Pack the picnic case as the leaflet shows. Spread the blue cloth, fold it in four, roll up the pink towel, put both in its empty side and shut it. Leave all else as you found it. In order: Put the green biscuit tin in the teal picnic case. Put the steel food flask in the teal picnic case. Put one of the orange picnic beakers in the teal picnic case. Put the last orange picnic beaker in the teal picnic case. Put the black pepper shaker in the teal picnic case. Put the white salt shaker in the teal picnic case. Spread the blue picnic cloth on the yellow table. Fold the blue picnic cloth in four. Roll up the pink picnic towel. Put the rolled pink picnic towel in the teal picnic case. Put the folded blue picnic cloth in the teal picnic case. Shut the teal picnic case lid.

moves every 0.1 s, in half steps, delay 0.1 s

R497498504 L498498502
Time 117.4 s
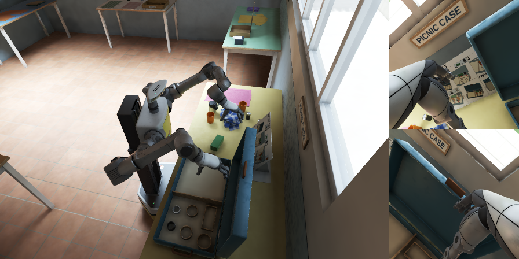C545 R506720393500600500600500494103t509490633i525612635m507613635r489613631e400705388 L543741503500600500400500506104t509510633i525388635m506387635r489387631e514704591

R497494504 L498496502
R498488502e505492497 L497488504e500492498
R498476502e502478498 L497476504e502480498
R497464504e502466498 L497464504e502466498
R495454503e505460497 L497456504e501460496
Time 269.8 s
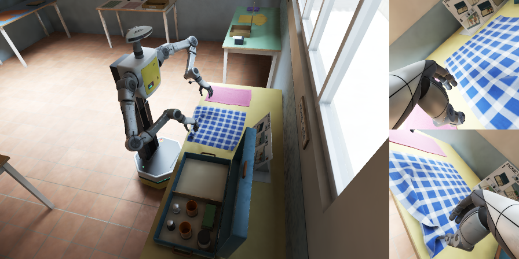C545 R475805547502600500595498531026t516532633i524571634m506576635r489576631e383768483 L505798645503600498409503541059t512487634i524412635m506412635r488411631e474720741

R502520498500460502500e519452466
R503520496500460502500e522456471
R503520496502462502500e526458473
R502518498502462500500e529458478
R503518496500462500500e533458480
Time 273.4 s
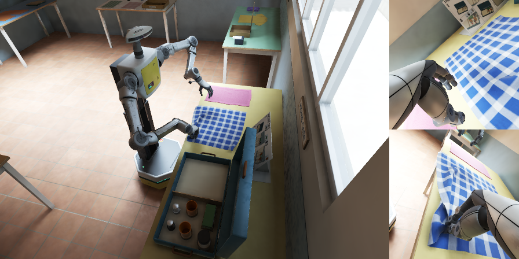C545 R476824547500600499557501582000t518546634i527554636m505544631r489551632e396751474 L505798645503600498409503541059t512487634i524412635m506412635r488411631e474720741

R452476509500508500500t505540476
R446486509502512500500t506540476
R445500506502516500500t505540476i491473486
R447508503500520500500t505540476
R449512503500520500500t505540476
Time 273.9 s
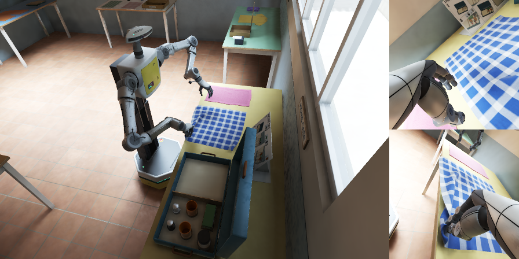C545 R465820549500600500563500578000t518546634i526555636m506543631r489551632e385753473 L505798645503600498409503541059t512487634i524412635m506412635r488411631e474720741

R459510502500516500500t505540476
R469508502500512500500t505540476
R484504500t505540476
Rt505540476
Rt505540476
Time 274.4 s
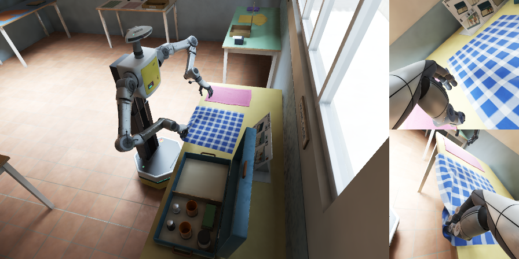C545 R456822549500600500573500569000t518547634i527555636m506544631r489551632e373759475 L505798645503600498409503541059t512487634i524412635m506412635r488411631e474720741

Rt505540476
Rt505540476
Rt505540476
Rt505540476
Rt505540476
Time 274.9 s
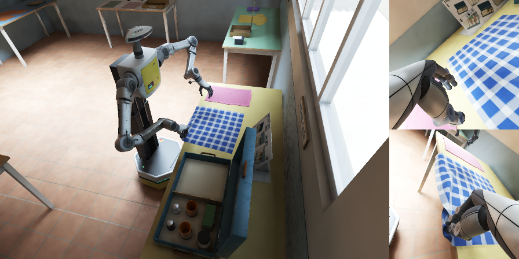C545 R456822549500600500572500569000t518547634i527555636m506544631r489551632e373759475 L505798645503600498409503541059t512487634i524412635m506412635r488411631e474720741

Rt505540476
Rt505538478i491474487m500497498r500501500
Rt502523488i496488494m500506501r500507500
Rt499497498i499505498m501516503r500519502
Rt497482501i498512499m501528506r500518500
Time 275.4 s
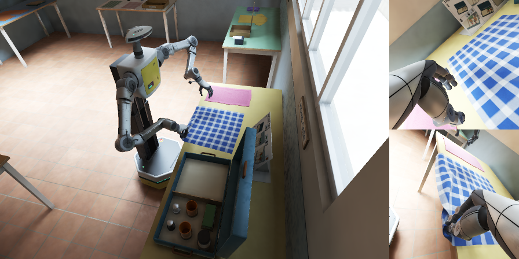C545 R456822549500600500572500569000t518547634i527556636m505544631r489553632e373759475 L505798645503600498409503541059t512487634i524412635m506412635r488411631e474720741

Rt496479502i497516499m501522504
Rt497483501i498512500m501512501r500505499
Rt499495500i499505500
Rt500501500i500499500
R498494502t500499500i500501500m500503500r500503500
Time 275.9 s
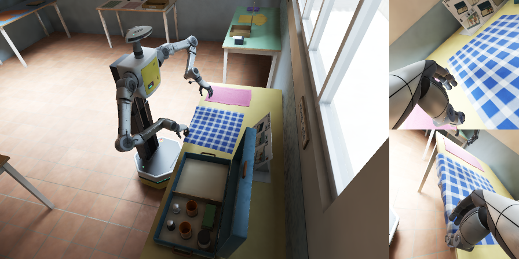C545 R456822549500600500572500569028t515528634i525573635m507571635r489571632e373759475 L505798645503600498409503541059t512487634i524412635m506412635r488411631e474720741

R494480501t499496500i500504500m500505500r500505500
R496462499500502500500
R508438497500508500500
R529430492500518500500 L502500498t501496500i500502500m500502500r500503500
R559450484500528500500 L516502490t501493500i500506500m500506500r500506500
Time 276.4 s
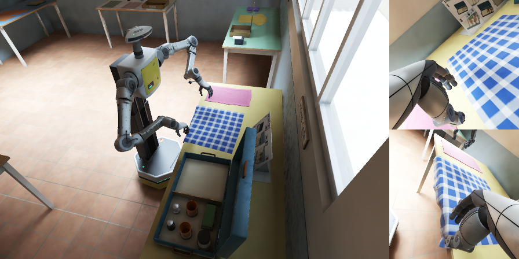C545 R456815549500600500574500567035t514525634i525576635m507576635r489577632e373756473 L505798645503600498409503541059t512487634i524412635m506412635r488411631e474720741

R582478479500534500500 L533504478500498500500t502490500i500509500m500509500r500509500
R592494475500536498500 L556508463500496500500t501496500i500505500m500505500r500505500
R593500473500536498500 L571510453502494500500t500497500i500505500m500505500r500505500e549526450
R591500472500538498500 L576510446t500497500i500504500m500504500r500504500e552526445
R590498474498538498500 L576510446500496500500t500501500i500501500m500501500e548526442
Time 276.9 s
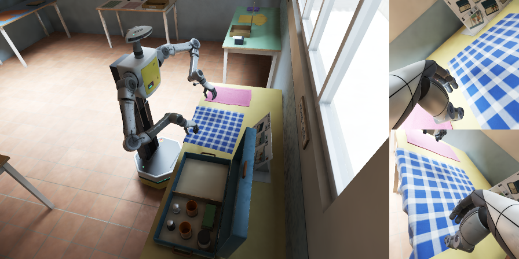C545 R477809543500600500590500544035t514524634i525577635m507576635r489577632e385761478 L516801639502600499408503539042t514478634i524420635m506420635r488420632e481725734

R592498477498538498500 L576510448500494500500t501489498i500506499m500503499r500501500e545528440
R592500477498538498500 L578510448500494500500t500499500i500501500m500501500e543526437
R592500475498538498500 L578510448500494500500t500495500i500503500m500502500e541522435
R592500475498536498500 L578512448t499503501i500498501m500500501e537524435
R592500475498536498500 L578516448500496498500e536522432
